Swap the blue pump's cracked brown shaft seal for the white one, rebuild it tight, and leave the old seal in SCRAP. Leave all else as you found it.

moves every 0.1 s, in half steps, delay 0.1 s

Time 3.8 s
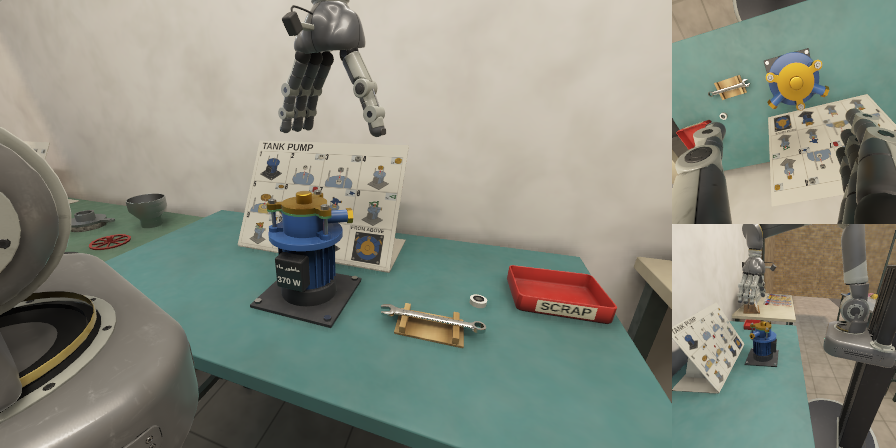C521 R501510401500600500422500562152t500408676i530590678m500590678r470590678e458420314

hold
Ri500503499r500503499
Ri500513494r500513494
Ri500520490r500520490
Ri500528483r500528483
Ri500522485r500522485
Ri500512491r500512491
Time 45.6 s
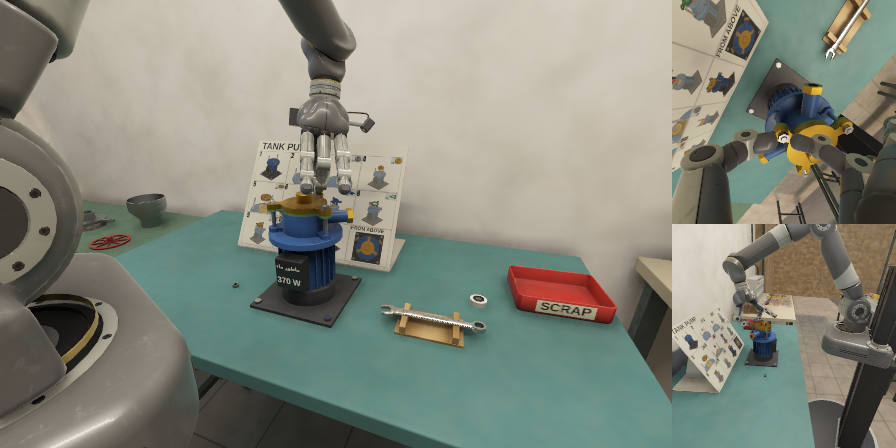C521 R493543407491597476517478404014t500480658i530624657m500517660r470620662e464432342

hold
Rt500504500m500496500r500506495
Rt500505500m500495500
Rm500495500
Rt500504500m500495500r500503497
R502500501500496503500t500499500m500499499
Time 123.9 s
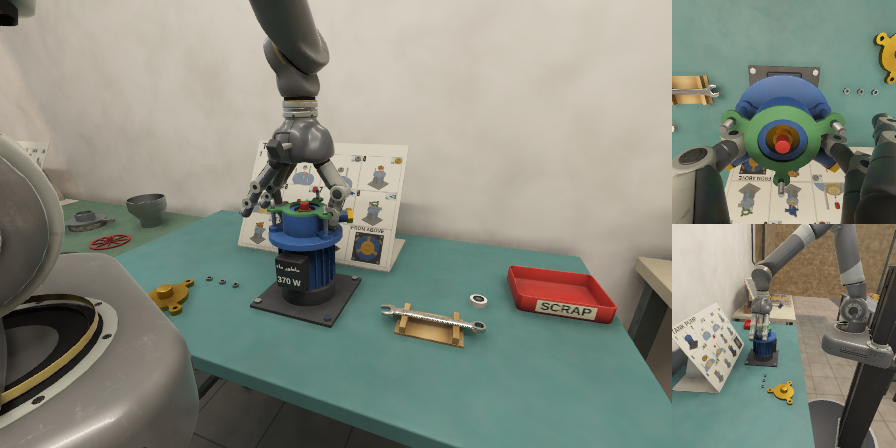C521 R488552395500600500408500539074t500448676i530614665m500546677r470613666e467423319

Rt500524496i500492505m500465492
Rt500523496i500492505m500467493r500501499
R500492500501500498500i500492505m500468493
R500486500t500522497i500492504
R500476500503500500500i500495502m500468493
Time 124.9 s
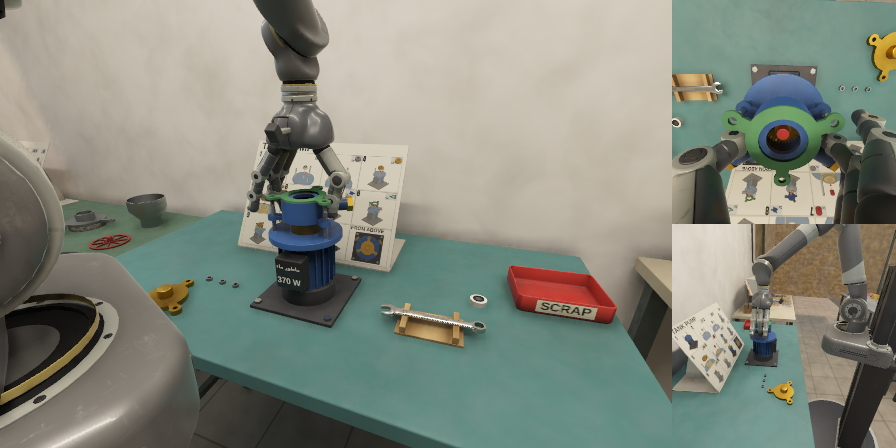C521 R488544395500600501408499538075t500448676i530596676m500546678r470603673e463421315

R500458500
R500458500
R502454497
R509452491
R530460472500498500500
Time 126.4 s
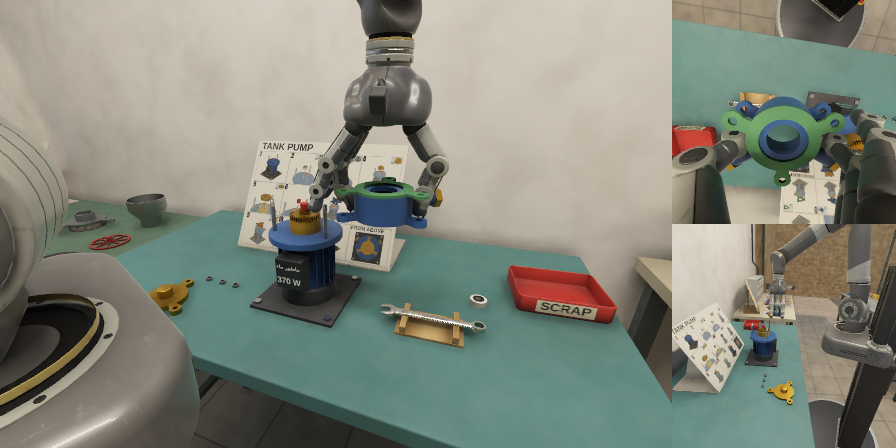C521 R524537362500600502404499527075t500449676i530595676m500547678r470603673e461418303

R563536442498492499500
R560542442498492499500
R559546444501492498500
R554552447501492498500
R552558451498494499500
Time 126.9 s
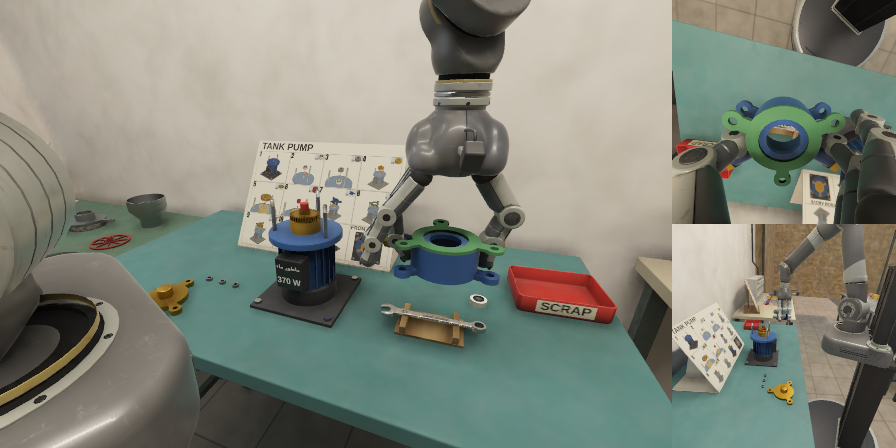C521 R541550346500600502402499519075t500449676i530595676m500547678r470603673e475422305

R545566456498494499500
R541570463501494498500
R532576469501494498500
R524580476500496497500
R515576486500496497500
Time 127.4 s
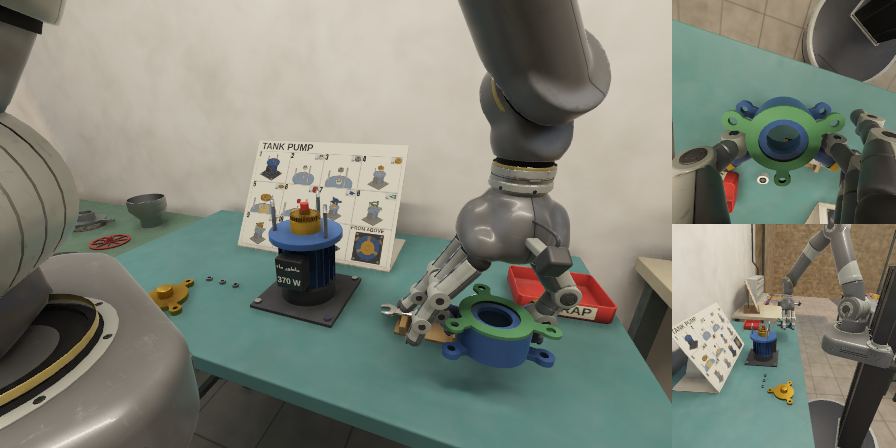C521 R553572335499600502401499513075t500449676i530595676m500547678r470603673e495431307

R506564495
R498542499
R497520500
R499504502
R497496500
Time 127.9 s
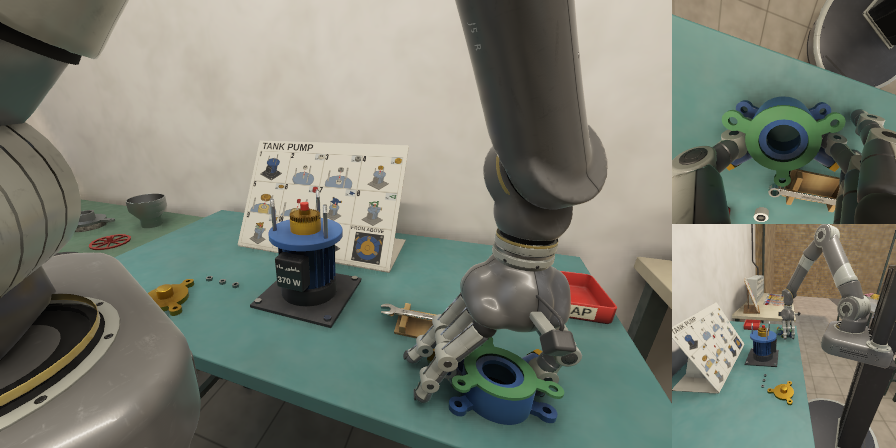C521 R554587334500600502401500511075t500449676i530595676m500547678r470603673e503437309

hold
hold
R499502502t500511499m500484498r500503498
Rt500501500m500499500r500501500
Rt500498500m500501501
Rt500497500m500502500
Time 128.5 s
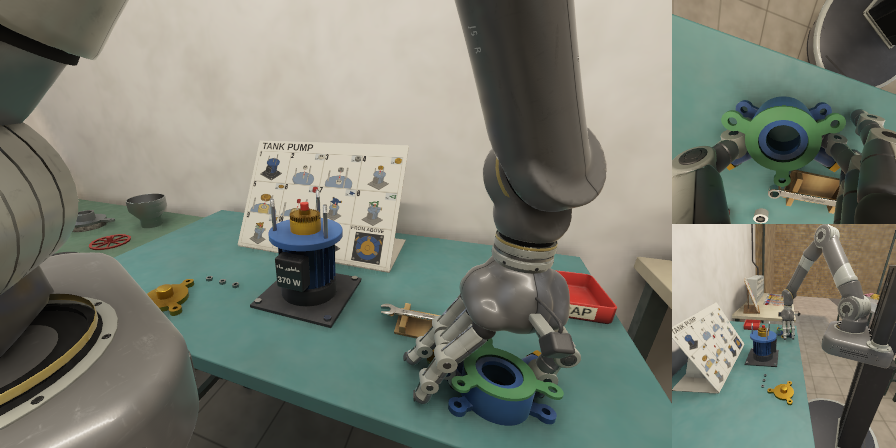C521 R554587334500600502401499511076t500448676i530595676m500547678r470602674e503437309

Rt500496500m500503500
Rt500492500i500508496m500509500r500506496
Rt500486500i500516491m500515500r500513491
R498498499i500517491m500512500r500516488
R498494499t500495500i500516490m500505500r500514489
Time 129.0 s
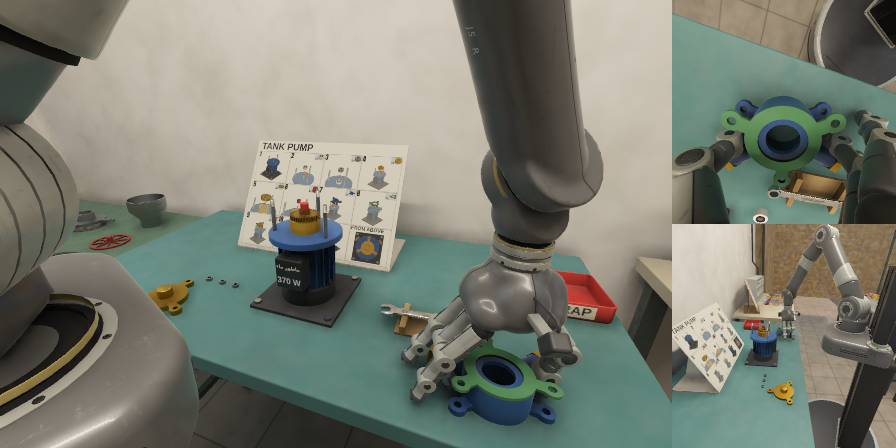C521 R554587334500600502401500511094t500440676i530602673m500557678r470608670e503437309

R498488499t500501500i500513490r500510492
R497480500i500511491r500506495
R497470500
R497456500
R500450500r500501498
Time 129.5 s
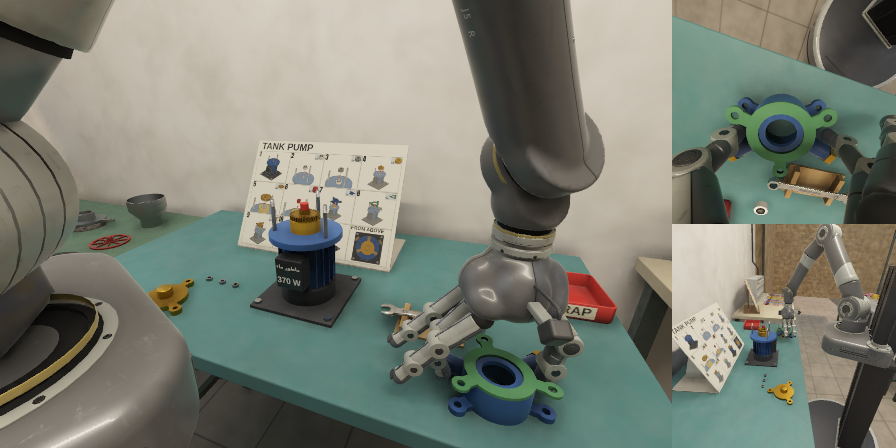C521 R553581334500600502401500511103t500436676i530623658m500562678r470623659e498433307

R500466500i500501499
Rr500503497
Rr500503497
Rr500503497
R500494500t500504500m500496500r500504496
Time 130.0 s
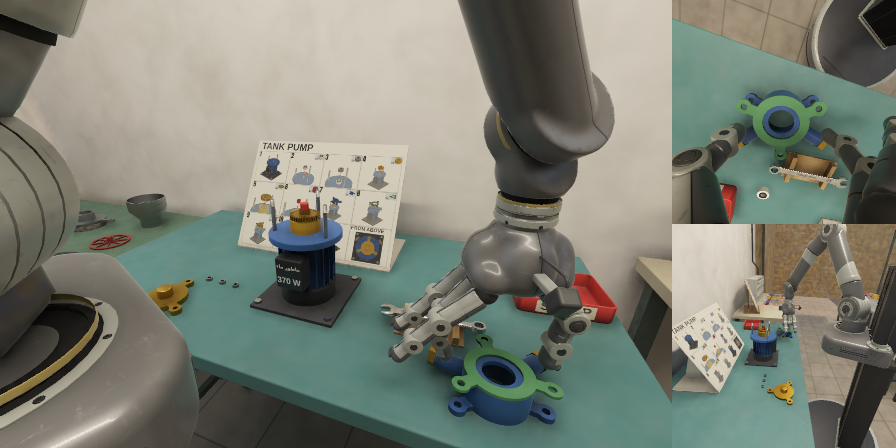C521 R553576334500600502401500511103t500436676i530624657m500562678r470620661e495431306

R496466502t500512500m500488500
R490436510500502500500
R475416522500504500500m500488500
R460412536499506502500t500505500m500488492
R448418547499508502500t500504500m500488488
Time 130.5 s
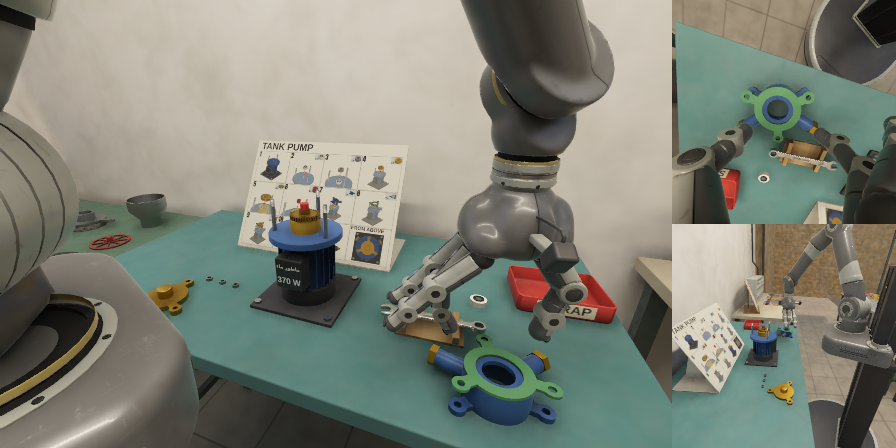C521 R551563336501600502401500513081t500446676i530624657m500551678r470619662e486426304

R439426555499508502500t500507495m500488483
R433436561499508502500t500511489m500489489
R428446564499508502500t500512485m500490494
R426454568499510502500t500512485m500490498
R423460571499510502500t500510490m500494499
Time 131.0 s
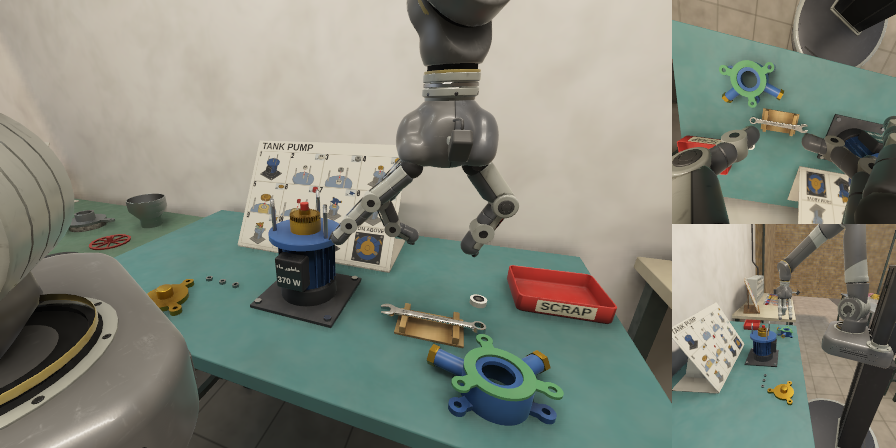C521 R531542354501600501402501522046t500460665i530624657m500530661r470619662e463419303

R421466571499508502500m500495500
R421470571500508503500t500504499m500497500
R420476573500508503500t500504501
R420480573499508502500t500504502
R420488573499508502500t500506501
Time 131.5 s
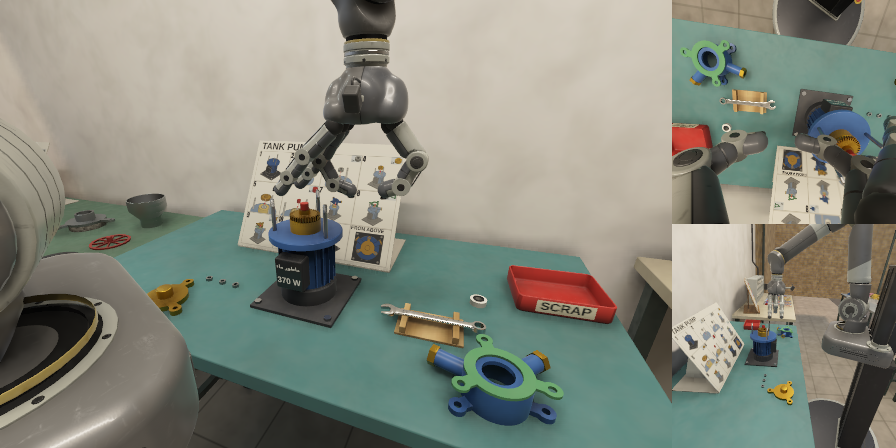C521 R511534372501600500404500529031t500469657i530624657m500523660r470619662e457418303

R420494573502508501500t500504500i500499501m500497499r500505496
R422506570502506501500t500503500i500501500m500499500r500505495
R429520563502504501500t500501499i500499501m500496498r500504496
R457534541t500504498i500494505m500493497r500499500
R484540516t500501500i500500501m500501500r500505496
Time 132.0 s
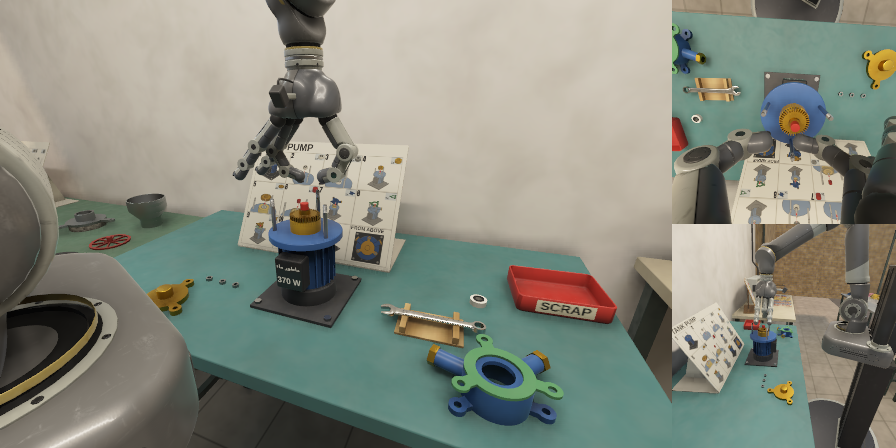C521 R489534391501600500407501536024t500474658i530625657m500521660r470620661e458419310

R499526502r500505496
R501508498502500501500m500505502r500505496
Ri500502498r500504496
R500500500500500500500i500501499
Rr500502498
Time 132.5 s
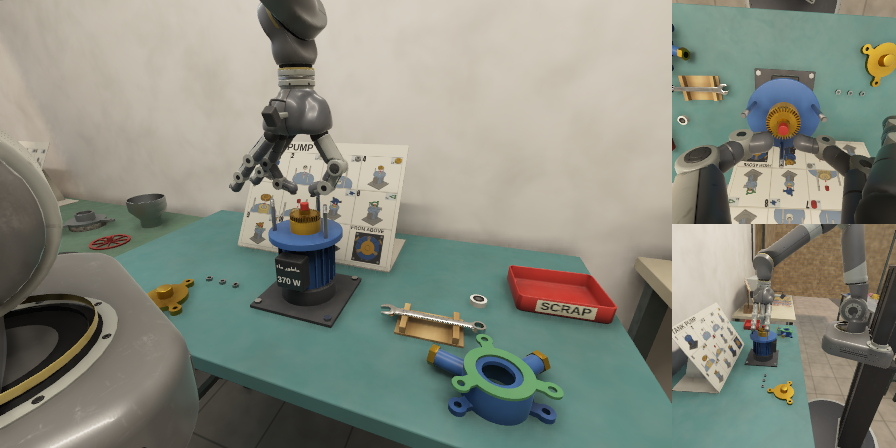C521 R487540393500600500407500536023t500475658i530624657m500522660r470623659e461420313

Rr500505496
hold
Rr500503497
hold
hold
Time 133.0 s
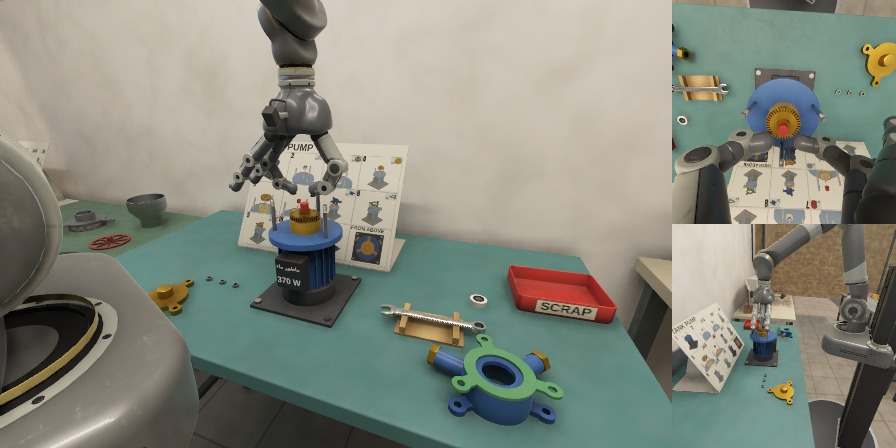C521 R487540394500600500407500536024t500475658i530624657m500522660r470625656e461420313

R500504500
R500510500
R500522500
R500530500
R500526500
R500518500
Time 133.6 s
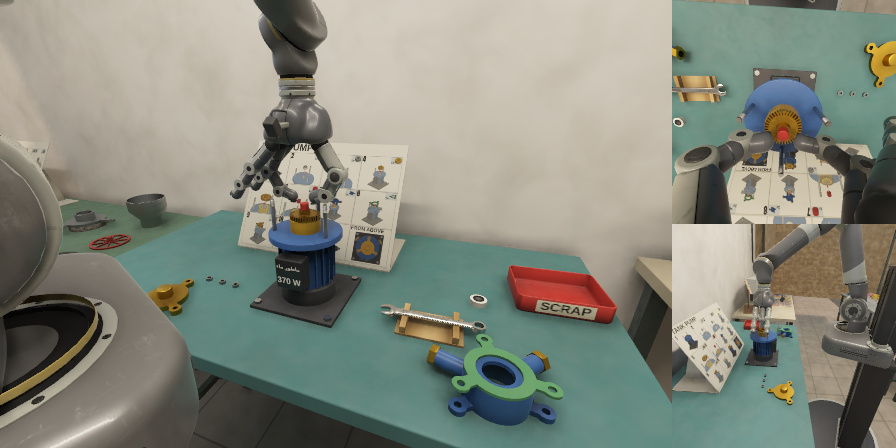C521 R487544394500600500407500536024t500475658i530624657m500522660r470625656e463421315

R501510498
hold
hold
hold
Rt500505500m500495500
hold
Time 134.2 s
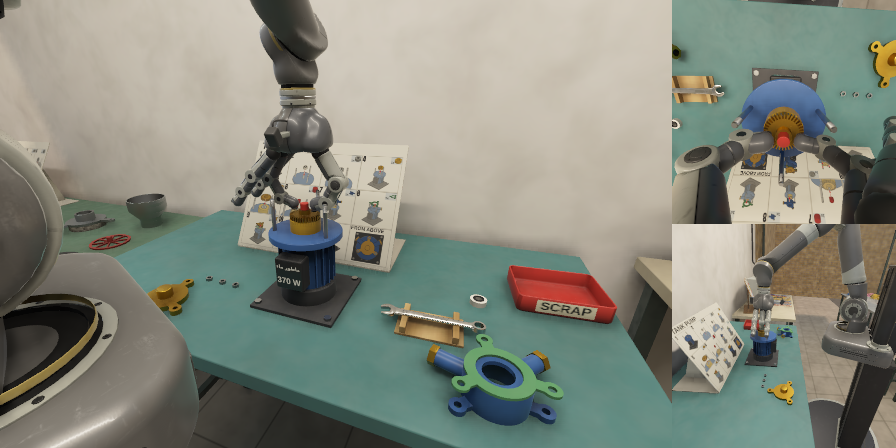C521 R487547394500600500407500536024t500475658i530624657m500522660r470625656e464421316

hold
Rt500504500m500495500
Rm500495500
Rt500498500m500499500
Rt500504497i500497503m500492495r500497503
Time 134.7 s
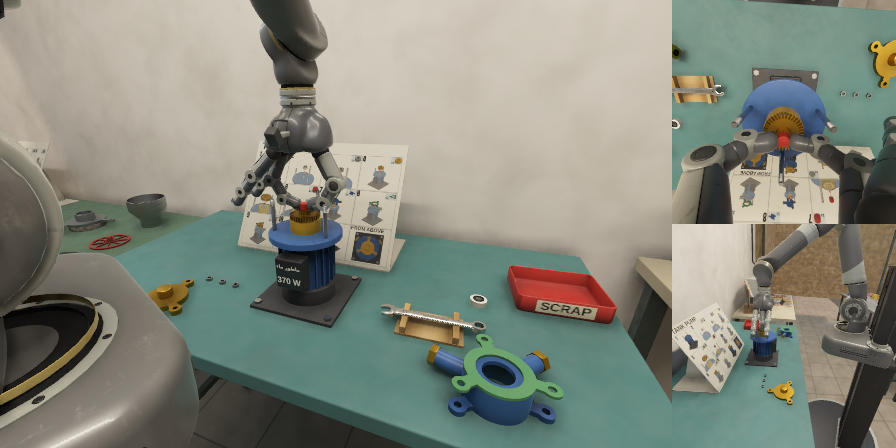C521 R487547394500600500407500536013t500480658i530624657m500516660r470625656e464421316

Rt500510493i500494505m500483489r500493506
Rt500515491i500493506m500476484r500493506
Ri500492506m500478486r500492506
Rt500514492i500492506m500477486r500492506
Rt500514493i500492506r500492506
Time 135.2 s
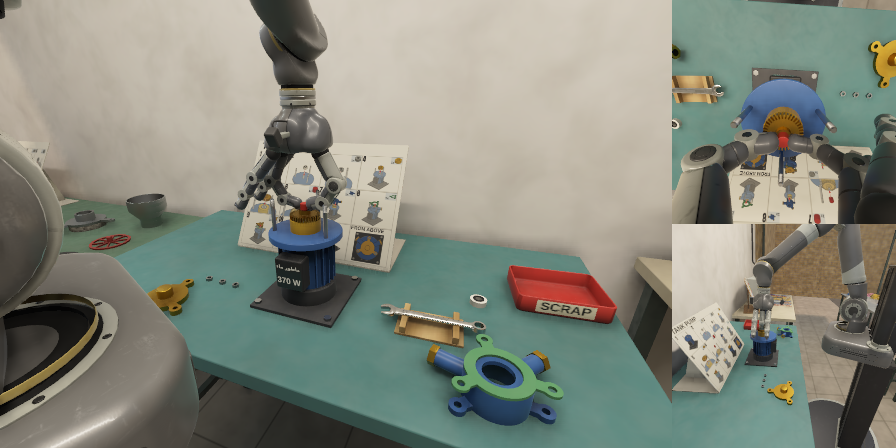C521 R487547394500600500407500536009t500482656i530615665m500514659r470615664e464421316

Ri500492505r500492505
Ri500492505m500476486r500492505
Ri500492505r500492505
R500498500i500492505m500476485r500492505
R500494500t500514492i500492504r500492504
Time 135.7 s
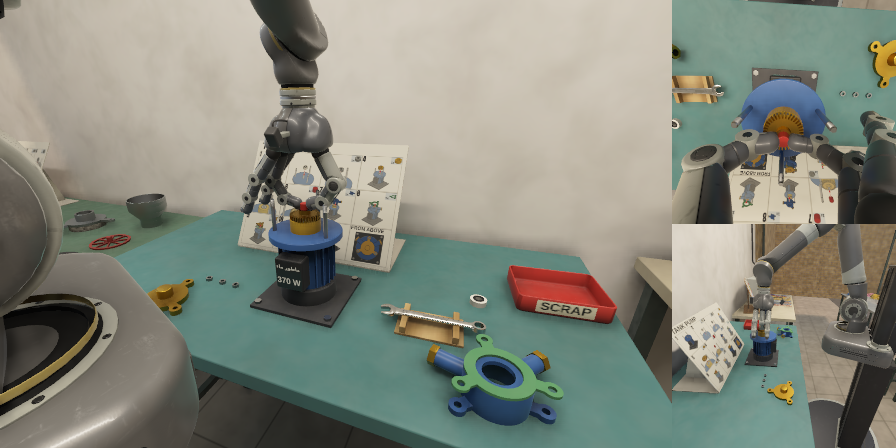C521 R487547394500600500407500536009t500482657i530604672m500514659r470605672e464421316

R500490500
R500488500i500496502
R498488499i500496501r500496501
R498492499
R500494500
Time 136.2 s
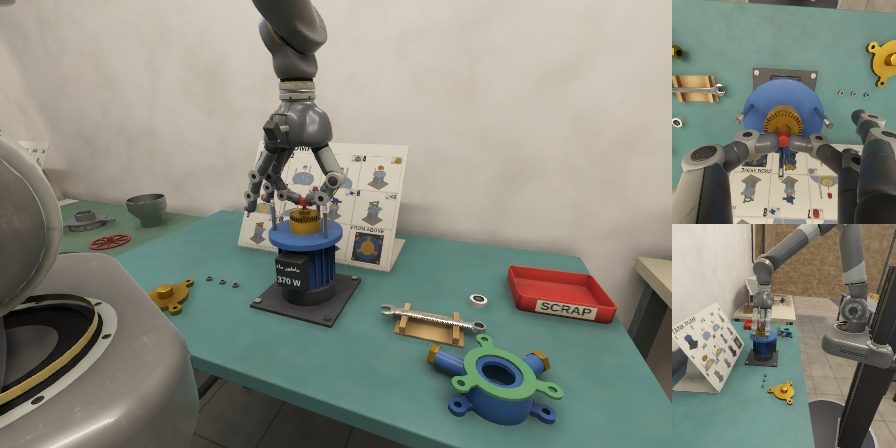C521 R487544394500600500407500536009t500482657i530594676m500514660r470595676e462421315

hold
hold
hold
R489484509
R473472520
R448486539500500503500
